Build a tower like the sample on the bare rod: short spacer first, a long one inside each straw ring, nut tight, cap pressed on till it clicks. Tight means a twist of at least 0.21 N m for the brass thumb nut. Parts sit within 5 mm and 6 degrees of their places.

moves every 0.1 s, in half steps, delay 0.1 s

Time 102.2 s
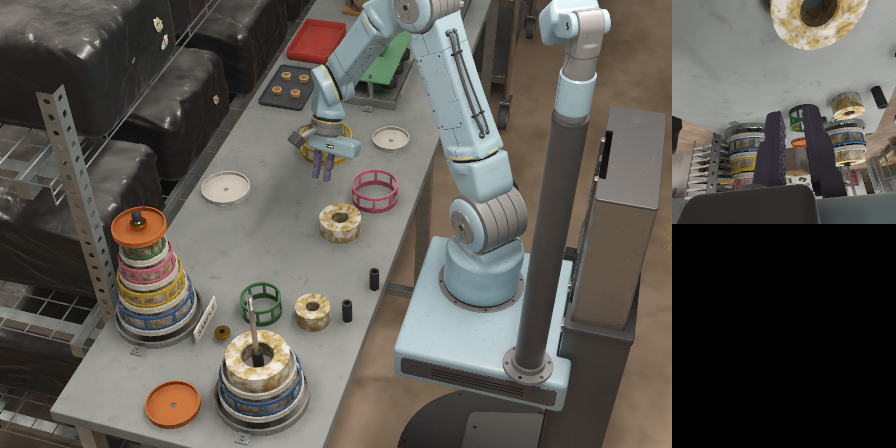C542 R483814627481592465589500453014e533705612

R527524599505518497500
R527524601505518497500
R525526602505518497500
R524526601505518497500e504538550
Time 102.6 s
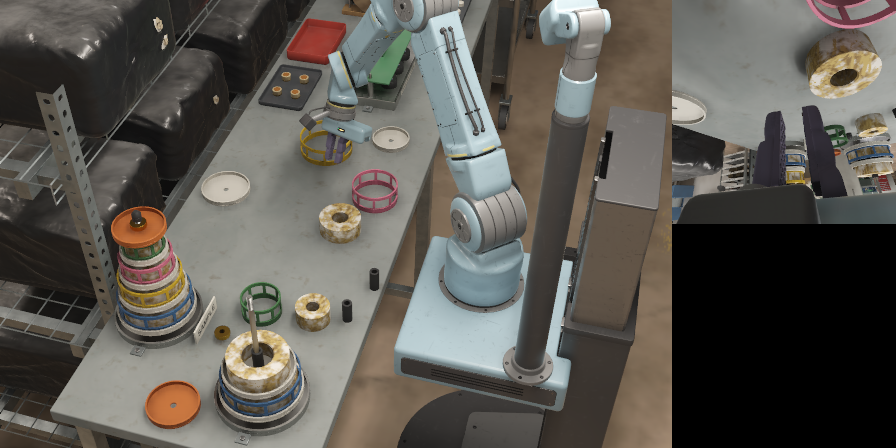C542 R489819649479593471581500442014e534711622

R521526600504518495500e505540552
R518526597503518496500e498542548
R514528594504518498500e497544545
R511524576504512498500e497538538
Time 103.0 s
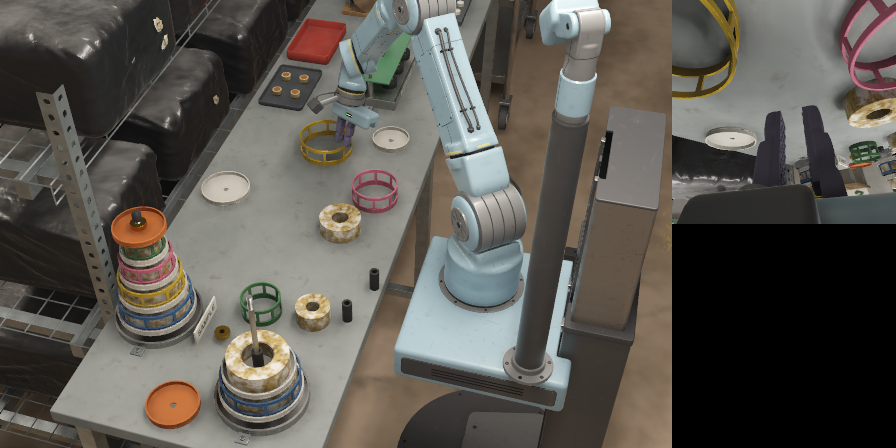C542 R494825671478594476573500431014e534720634

R509516552504506498500
R505508527
R502504508500502500500
hold
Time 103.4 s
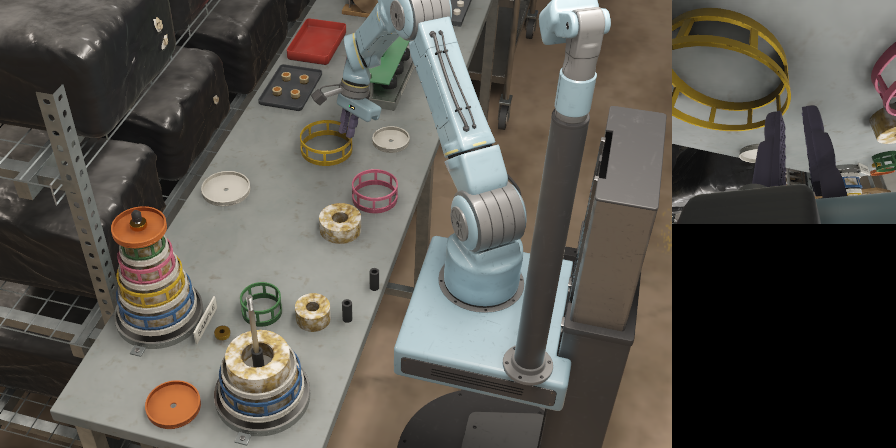C542 R496829683477595479568500427014e534726640

hold
R494512492
R487528489
R489532492
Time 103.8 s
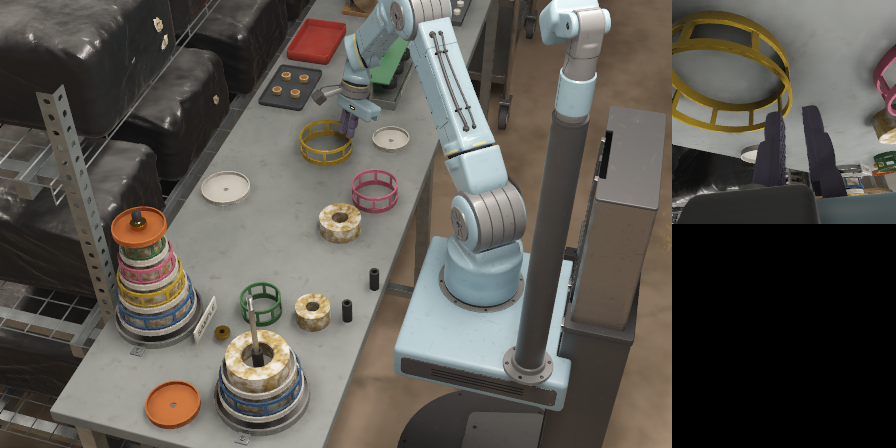C542 R496830683477595479568500427014e534727640

R495530496
R500524496
R503518496
hold
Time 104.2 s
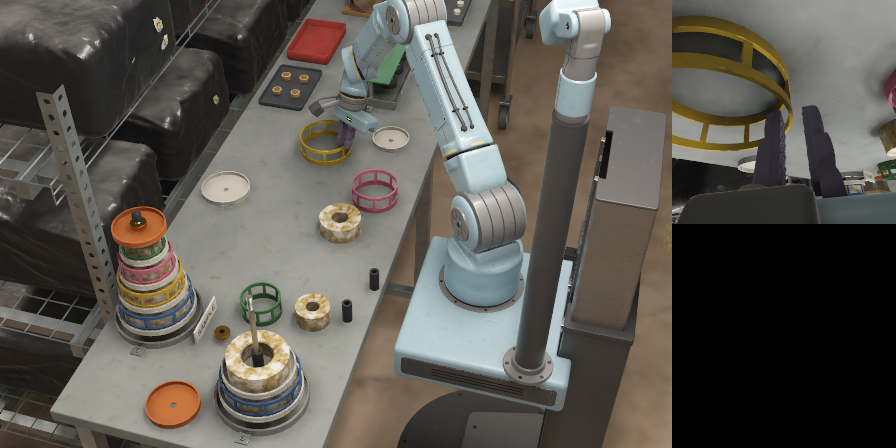C542 R494837682477595479568500427014e532730642

hold
R500500500
hold
R500500500500500500486
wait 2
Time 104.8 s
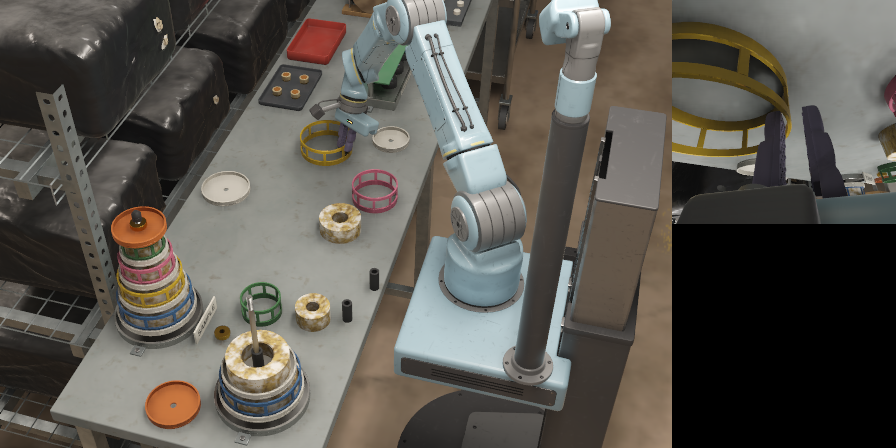C542 R495838681477595479568500427014e532730642

hold
hold
hold
R499498498
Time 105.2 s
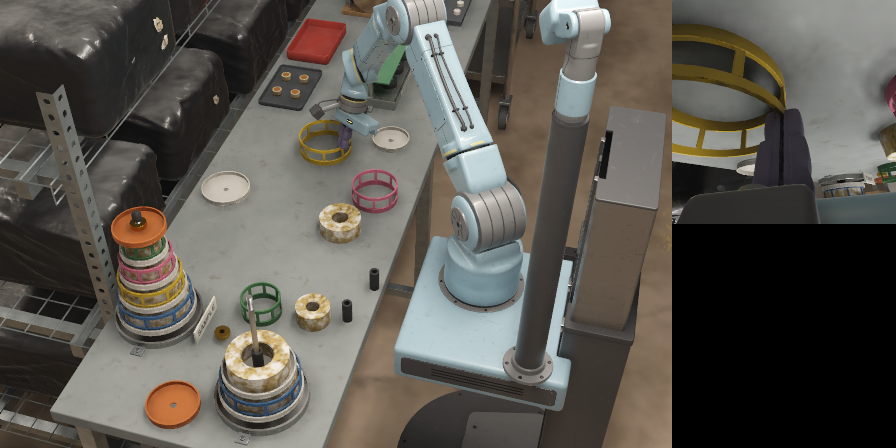C542 R495838681477595479568500427001e532730642

R500478491
R499456480500498500500
R494440458500490500500
R488434434500482500500
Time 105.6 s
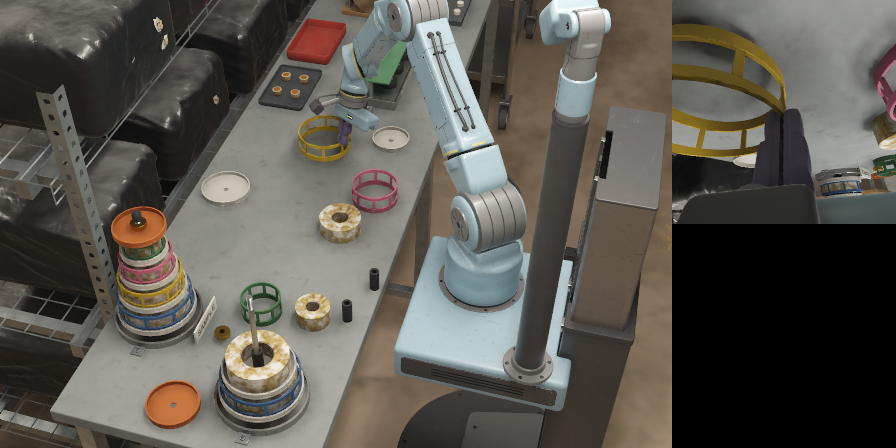C542 R494831678477595479569500428001e532726639

R486432419500478500500
R488436414500478500500
R487440412500478500500
R486442410500478500500
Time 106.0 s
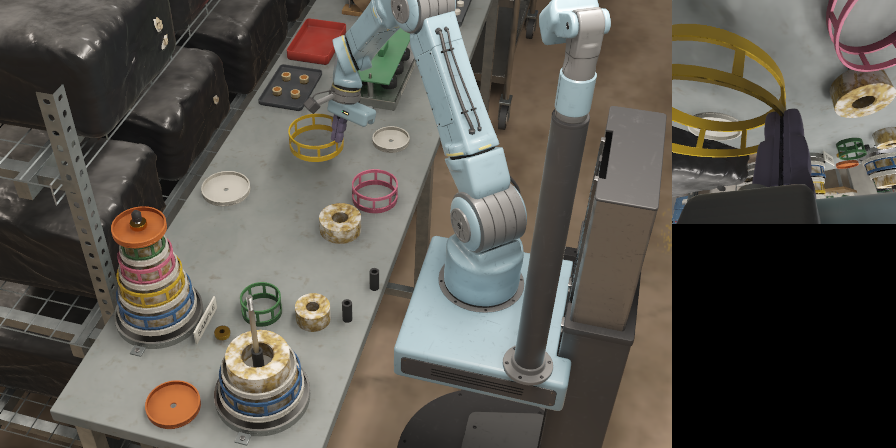C542 R491817660481595476580501440001e534714626

R485444408497478499500
R487446407497476499500e517460434
R486448406500476500500e520464435
R486448406500478500500
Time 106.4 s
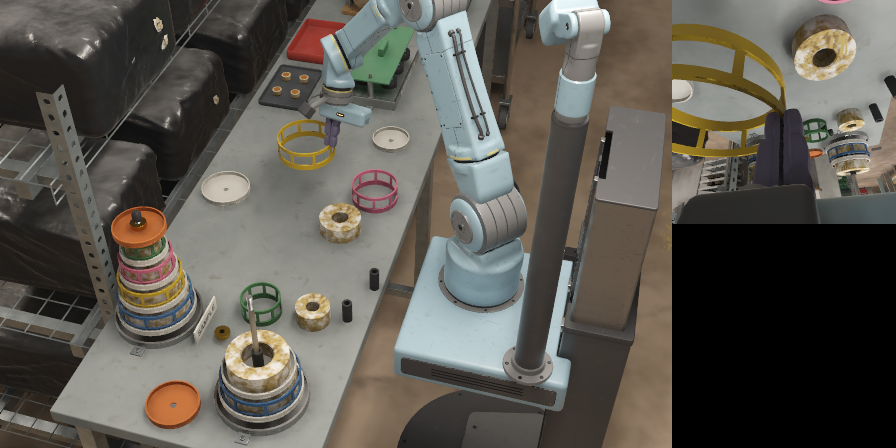C542 R489805640486595473589500454001e536703611

R484450406500478500500
R486452406500478500500
R486454406497478499500
R485454404497478499500
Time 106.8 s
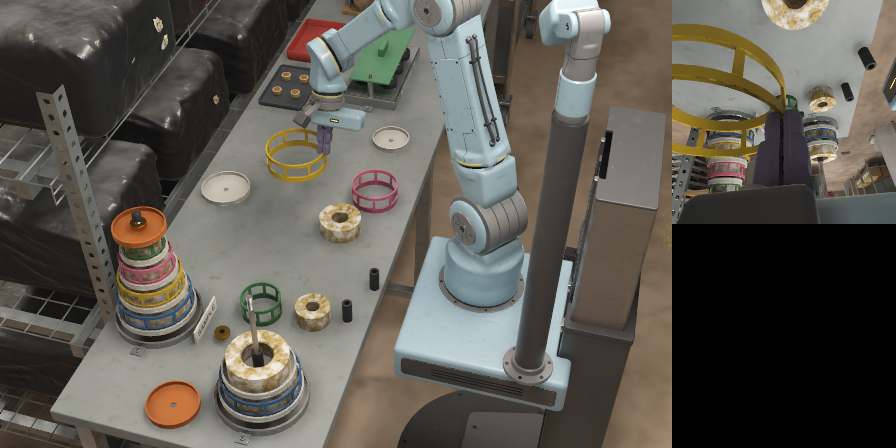C542 R485794619490595471595500470001e540696595

R485456404500478500500
R484456402500476500500
R484458402500476500500
R484460402498478501500
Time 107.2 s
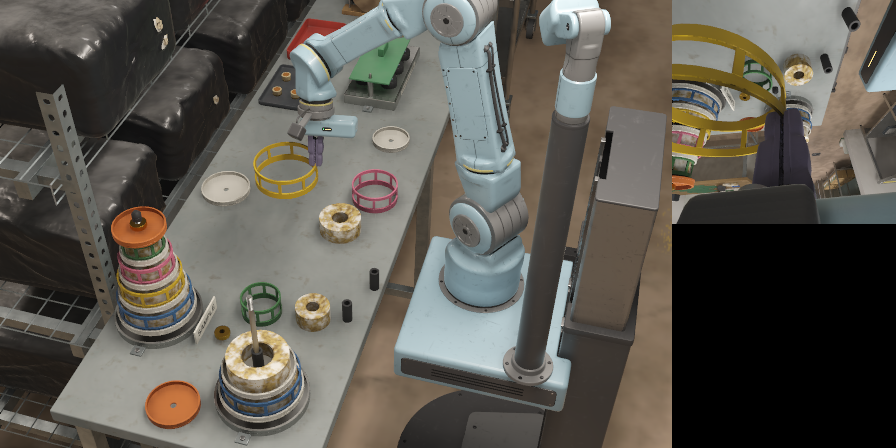C542 R482784597496595470599500487001e545693583

R486462401498478501500
R484464402500478500500
R484466402500478500500
R485466399498478501500
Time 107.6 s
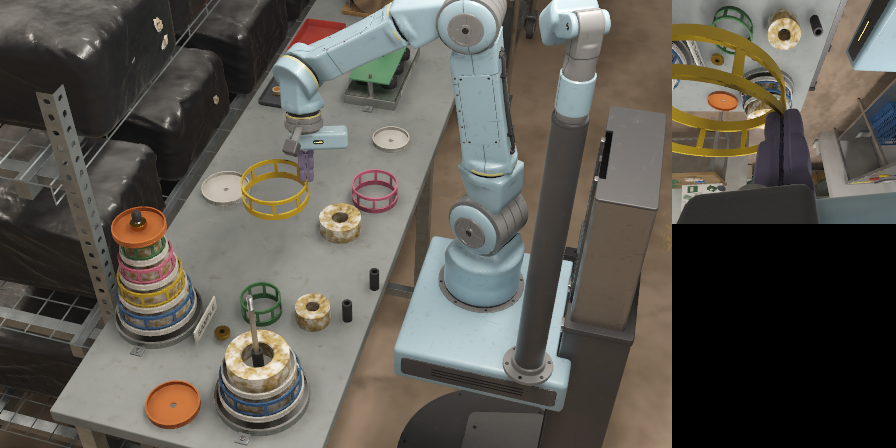C542 R479776575501595470600500504001e548691574

R485468399498478501500
R484472397500478500500
R483476396500478500500
R483480396498476501500
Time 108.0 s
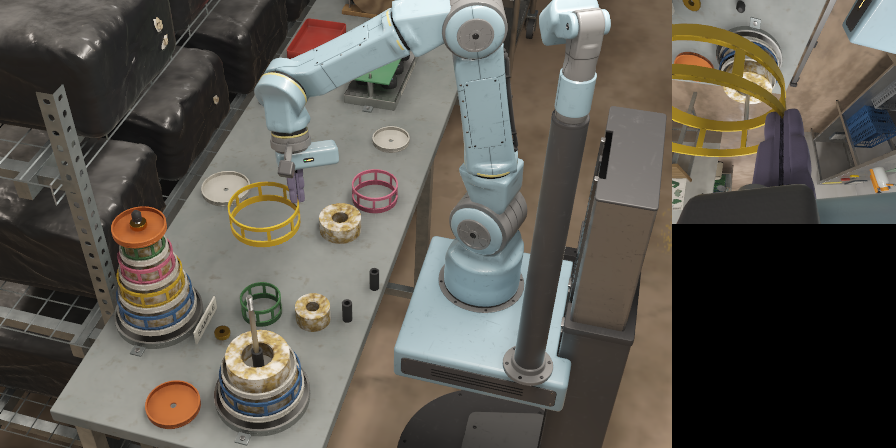C542 R476769553506595471598500521001e548691570

R483486396498476501500
R485494395500478500500
R485506399500480500500e443514508
R485518408498480501500
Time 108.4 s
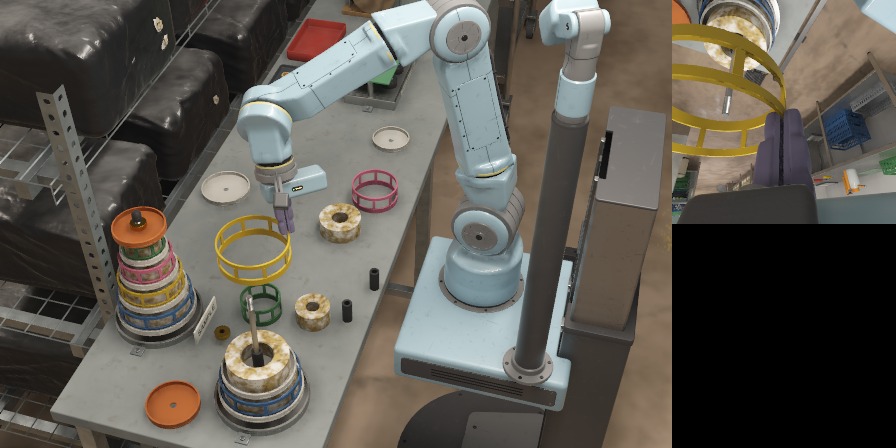C542 R472767530511595472593500538001e541692570

R488530434498486501500
R494542455500490500500
R499554480
R498564496
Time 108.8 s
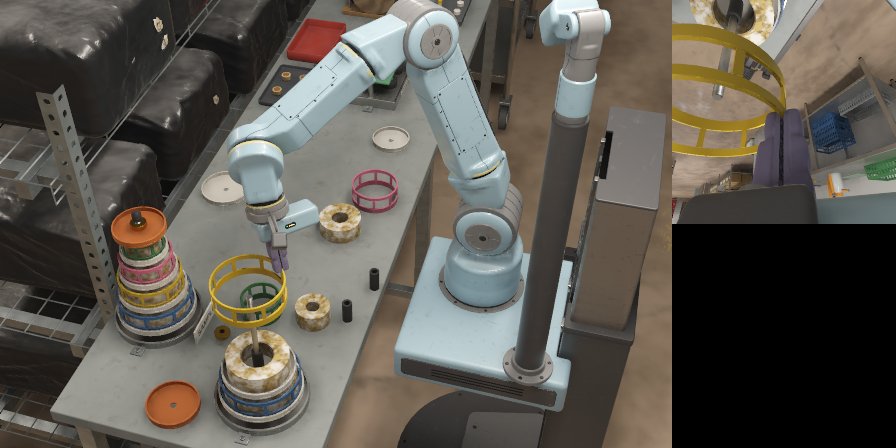C542 R470775516514595473588500547001e528696570

R498572501
R500584500
R500588500
R501582502
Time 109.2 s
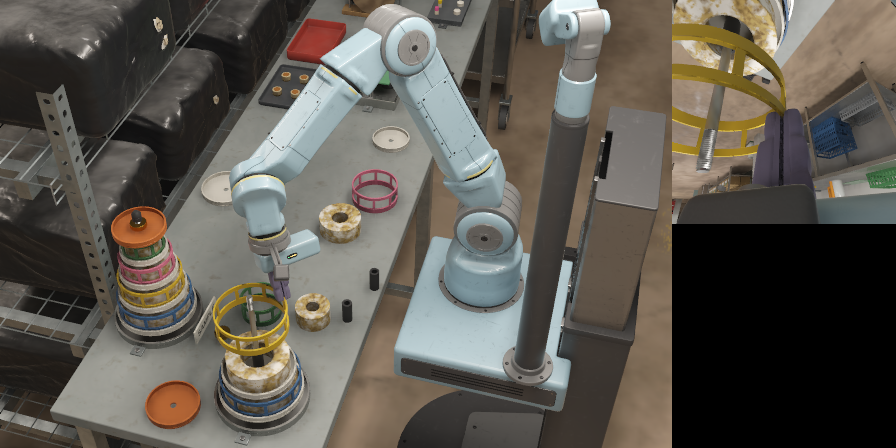C542 R470792516514595473588500547001e520699570

R501568502
R500550500
R500526500
hold
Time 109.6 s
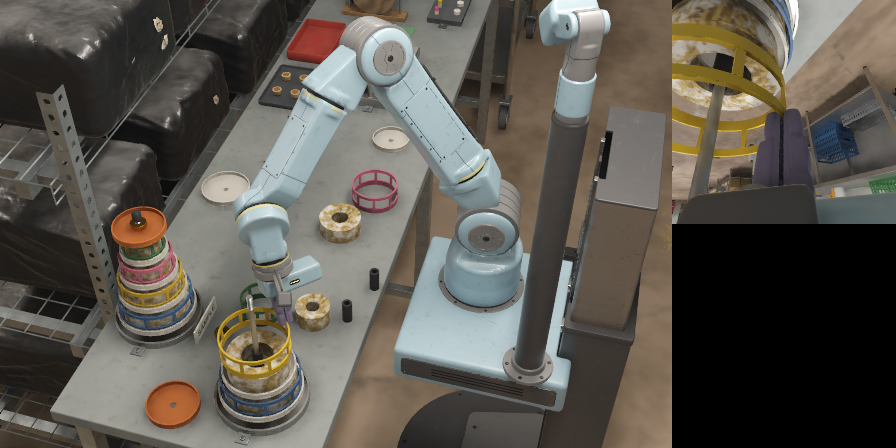C542 R470805516514595473588500547001e511704570

hold
hold
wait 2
R501506502498500501500
R501512502
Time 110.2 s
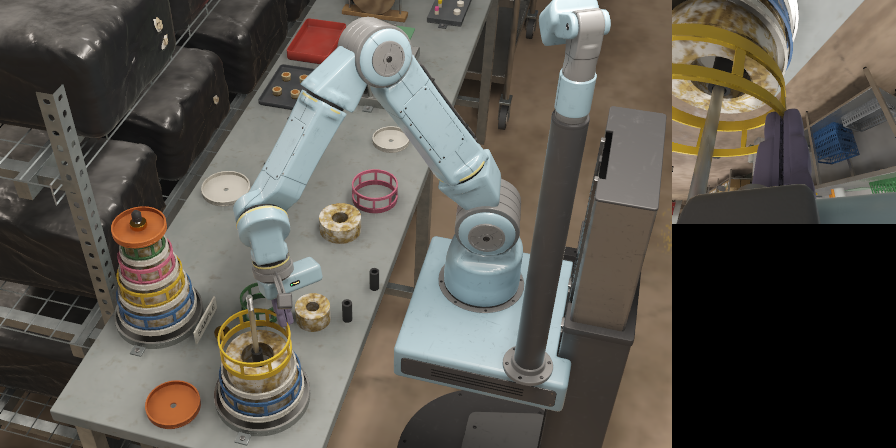C542 R470806516514595473588500547001e510704570

R501520502
R501526502e479514507
R500530500e476516506
R500530500e478514501
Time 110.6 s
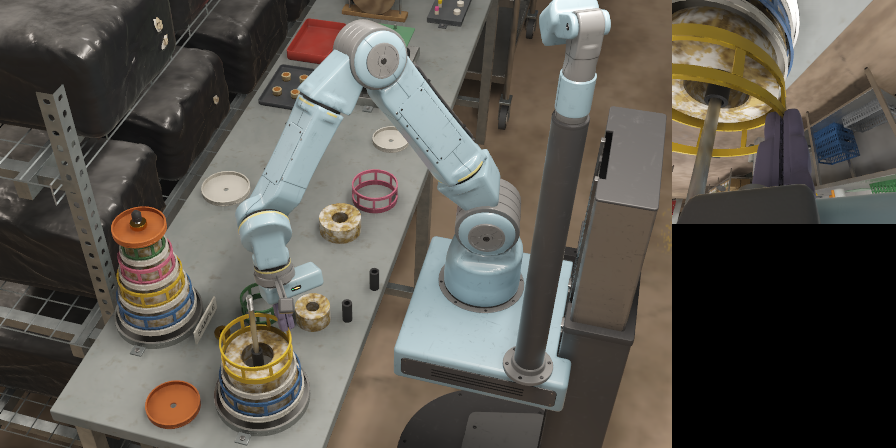C542 R470810517514595472588501547001e507706571

R500524500e483510498
R500518500e488508499
R500514500e492508498
R500512500e492506498
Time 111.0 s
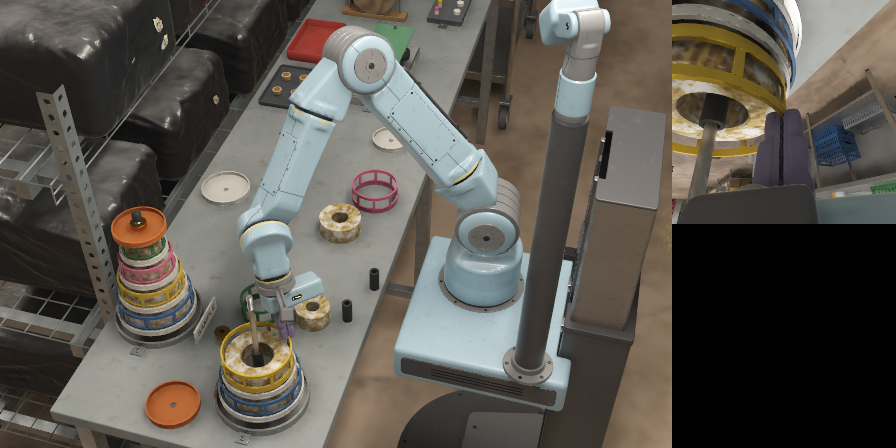C542 R470815517514595472588501547001e503709571

R500508500e496504500
Re498502501
hold
hold
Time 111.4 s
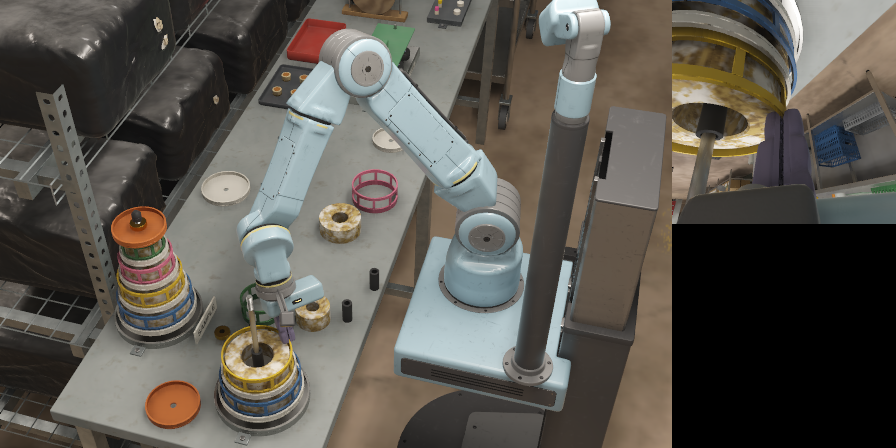C542 R470817517514595472588501547001e502710571

R497500499499500498510
R495500498499500498507
hold
hold
hold
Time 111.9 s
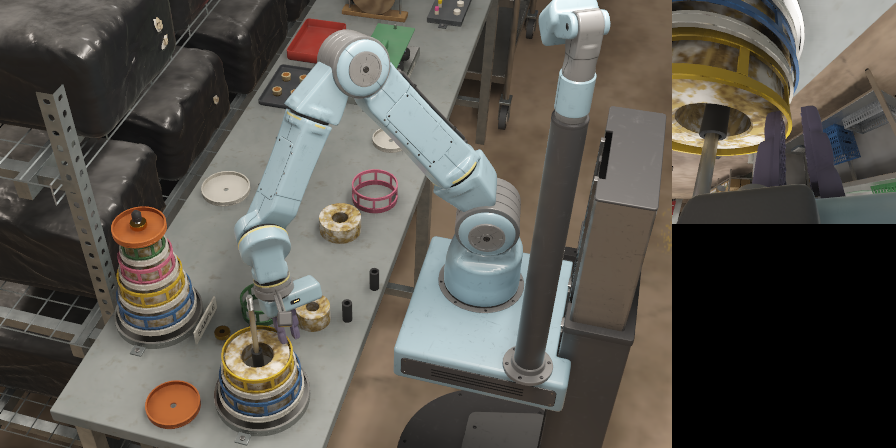C542 R469817517514595472588500547013e501710571

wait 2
R500482500
R500468504
R496472522
R489486544500502500500
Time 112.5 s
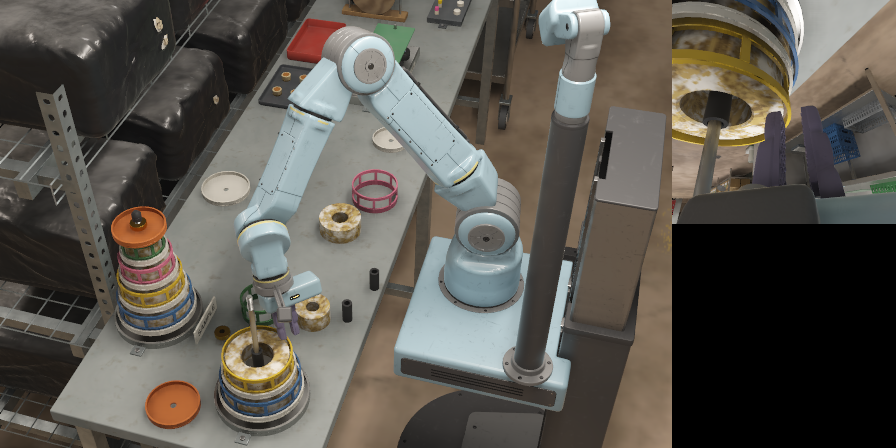C542 R469813517514595472588500547013e504708571

R484498572500508500500
R481504592500514500500
R477508603500518500500
R478510604500518500500
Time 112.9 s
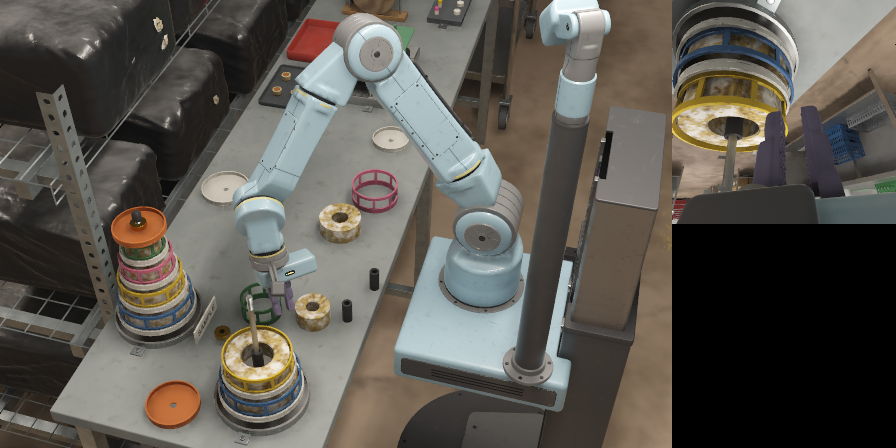C542 R466812532513595471591501542013e507707579

R479512606500518500500
R478514607502518499500
R477514605502518499500
R477514605500518500500e502514555
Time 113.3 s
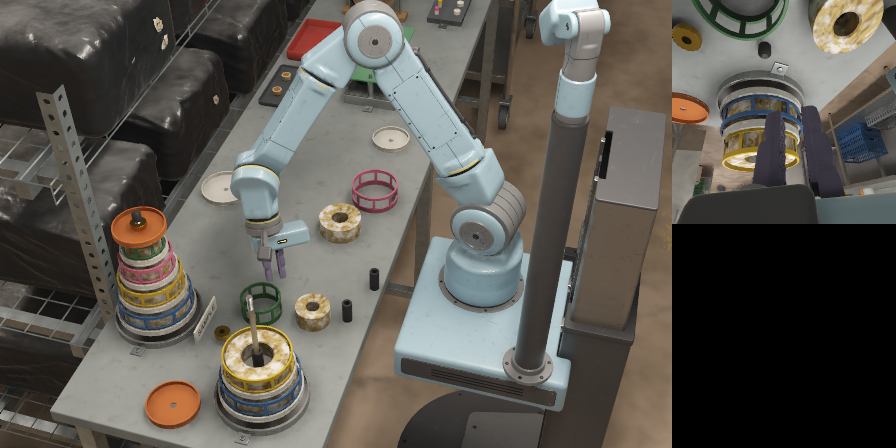C542 R461814555509595470596500529013e510708590

R475514606500518500500e503518557
R477514605500518500500
R477514603500518500500
R477516605502520499500
